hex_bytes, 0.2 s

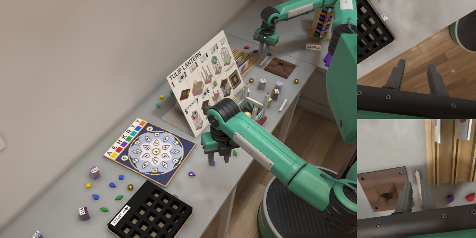R 422 1090 1480, 1 100 -1, -82 1 57, 16. L 121 914 680, 1 100 -1, 97 -1 23, 40. Base. Camera 1176, -1 73 68, 100 1 0

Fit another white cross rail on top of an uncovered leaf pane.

761807855800800800DB1800800800800800800A2B800800800
